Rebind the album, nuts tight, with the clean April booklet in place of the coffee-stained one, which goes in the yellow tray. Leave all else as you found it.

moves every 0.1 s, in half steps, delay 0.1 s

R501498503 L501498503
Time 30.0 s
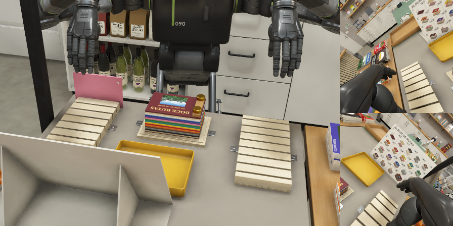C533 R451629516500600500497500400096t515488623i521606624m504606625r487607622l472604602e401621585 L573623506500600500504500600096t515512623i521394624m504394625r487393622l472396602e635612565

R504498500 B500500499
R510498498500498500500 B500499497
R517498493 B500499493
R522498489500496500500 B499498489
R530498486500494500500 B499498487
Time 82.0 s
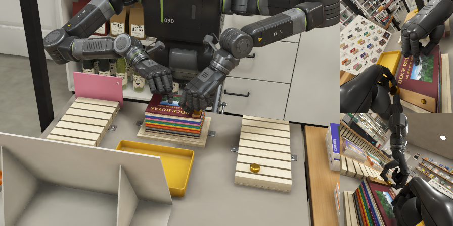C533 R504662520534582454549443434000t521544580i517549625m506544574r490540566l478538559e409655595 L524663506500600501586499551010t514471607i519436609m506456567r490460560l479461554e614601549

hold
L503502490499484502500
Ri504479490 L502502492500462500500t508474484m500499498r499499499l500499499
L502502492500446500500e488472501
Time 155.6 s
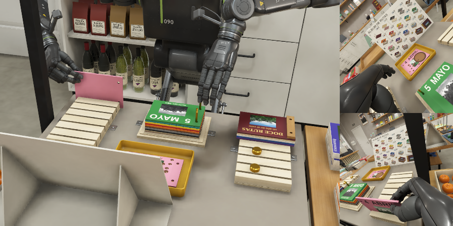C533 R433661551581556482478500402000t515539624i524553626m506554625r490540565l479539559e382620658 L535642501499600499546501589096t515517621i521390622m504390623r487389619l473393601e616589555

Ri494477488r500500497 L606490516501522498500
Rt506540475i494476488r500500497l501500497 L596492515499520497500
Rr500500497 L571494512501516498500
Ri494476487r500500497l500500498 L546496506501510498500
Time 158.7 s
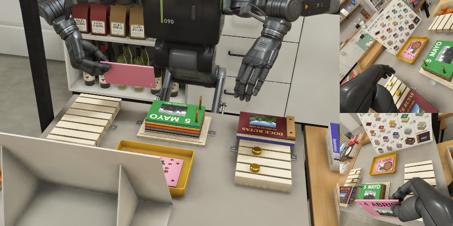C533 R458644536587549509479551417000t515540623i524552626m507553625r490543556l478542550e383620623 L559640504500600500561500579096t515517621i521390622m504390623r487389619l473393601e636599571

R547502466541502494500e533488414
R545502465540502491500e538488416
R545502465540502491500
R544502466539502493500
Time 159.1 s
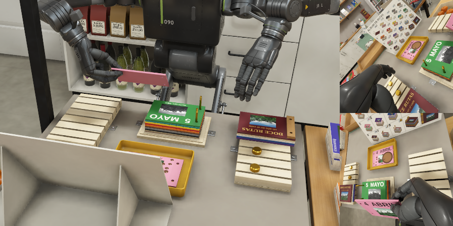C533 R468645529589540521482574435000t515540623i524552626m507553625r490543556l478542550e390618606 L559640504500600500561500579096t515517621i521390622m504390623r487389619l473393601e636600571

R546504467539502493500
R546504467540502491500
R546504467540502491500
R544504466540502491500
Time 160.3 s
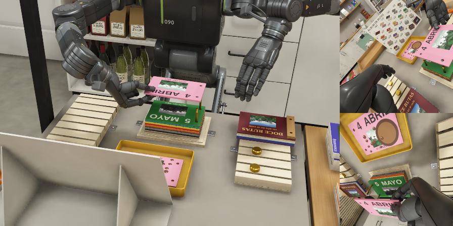C533 R491651511593506536493600501000t515540623i524552626m507553625r490543556l478542550e426623571 L559640504500600500561500579096t515517621i521390622m504390623r487389619l473393601e636599571

R498506504
hold
R499498502501500498500
hold
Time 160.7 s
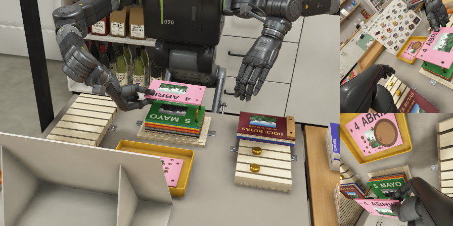C533 R491653511593506536493600501000t515540623i524552626m507553625r490543556l478542550e426624571 L559640504500600500561500579096t515517621i521390622m504390623r487389619l473393601e636599571

hold
R500496504500500500500
hold
hold
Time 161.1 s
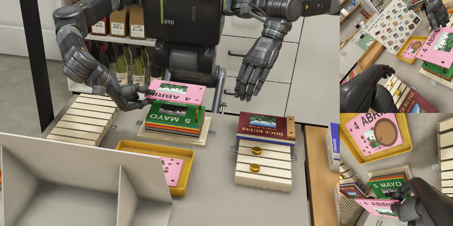C533 R491653511593506536493600502000t515540623i524552626m507553625r490543556l478542550e426624571 L559640504500600500561500579096t515517621i521390622m504390623r487389619l473393601e636599571

R499502502503500504500
R501504503504502505500
R504506502506502505500
R503506504505502507500
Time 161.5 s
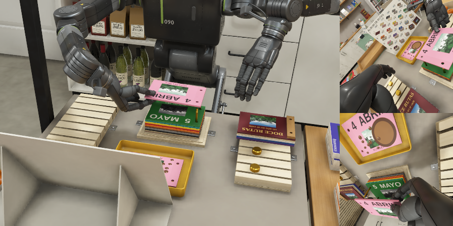C533 R492654511593507535491600504000t515540623i524552626m507553625r490543556l478542550e427624570 L559640504500600500561500579096t515517621i521390622m504390623r487389619l473393601e636599571

hold
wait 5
R498498504
Ri493476487m498480489
hold
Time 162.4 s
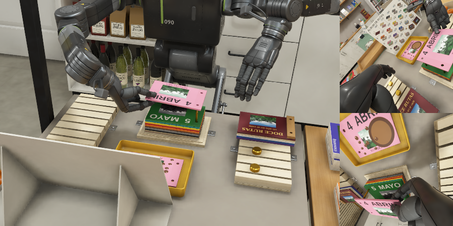C533 R492655511593509535488599506000t515540623i524552626m507553625r490543556l478542550e428624570 L559640504500600500561500579096t515517621i521390622m504390623r487389619l473393601e636599571

hold
R497502501503498499500
R497506501
R499512502
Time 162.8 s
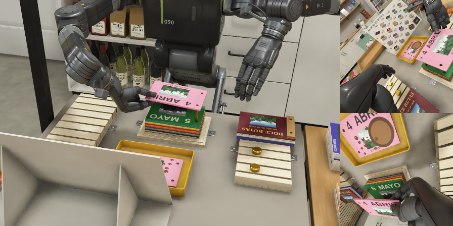C533 R492655511593509535488599506000t515540623i524552626m506554625r490543556l478542550e428624570 L559640504500600500561500579096t515517621i521390622m504390623r487389619l473393601e636599571

R498512504
R498512504501500503500
R499508502
hold
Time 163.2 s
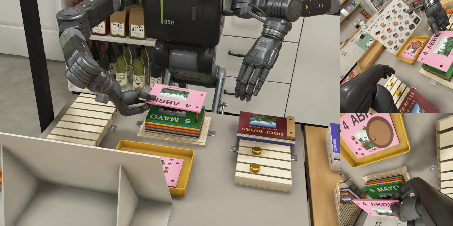C533 R492658511593509536488599507000t515540623i524552626m506554626r490543556l478542550e429625569 L559640504500600500561500579096t515517621i521390622m504390623r487389619l473393601e636599571

hold
R498498504
Rt508540475m498479487
hold
R499494502
R499486502
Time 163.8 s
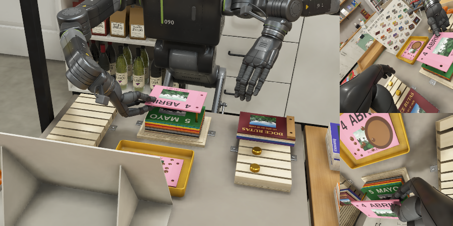C533 R492659511593509536487599507000t515540623i524552626m507554626r490543556l478542550e429625569 L559640504500600500561500579096t515517621i521390622m504390623r487389619l473393601e636599571

R499478502500498500500
R498476504500496500500
R501480503500494500500
hold
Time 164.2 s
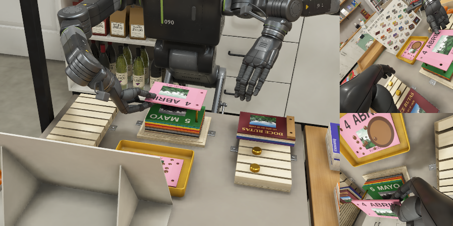C533 R492656511592510537487599507000t515540623i524552626m507554626r490543556l478542550e430624569 L559640504500600500561500579096t515517621i521390622m504390623r487389619l473393601e636599571

hold
hold
R496500503
R496502503499500502500
R498504504
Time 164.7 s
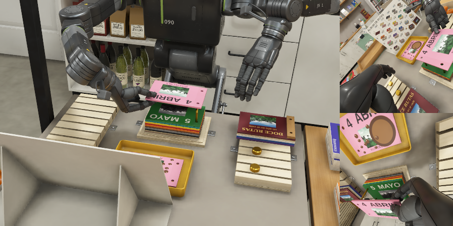C533 R492655511592510539486599507000t515540623i524552626m507554626r490543556l478542550e432623568 L559640504500600500561500579096t515517621i521390622m504390623r487389619l473393601e636599571

R498504504501498503500
hold
R499500502
hold
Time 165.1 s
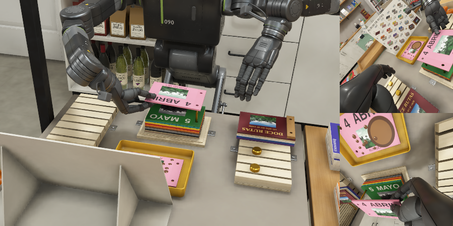C533 R492656511591511540485599507000t515540623i524552626m507554626r490543556l478542550e432623568 L559640504500600500561500579096t515517621i521390622m504390623r487389619l473393601e636599571

Rt508540475m497479486
hold
R500500504
R500504504
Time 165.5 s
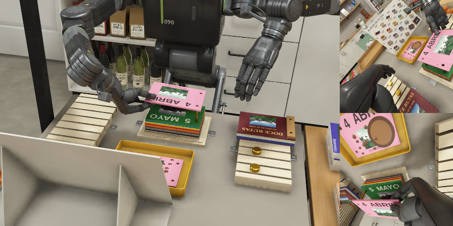C533 R492656511591511540485599507000t516540623i524552626m507554625r490543556l478542550e433623568 L559640504500600500561500579096t515517621i521390622m504390623r487389619l473393601e636599571

R499508502
R499512502
R499512502
R500508504
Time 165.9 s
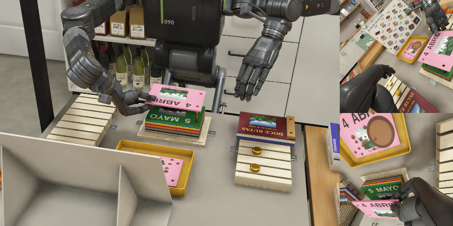C533 R492658511591511540485599507000t515540623i524552626m507554625r490543556l478542550e433624568 L559640504500600500561500579096t515517621i521390622m504390623r487389619l473393601e636599571

R498504504
hold
hold
R499498502499500502500
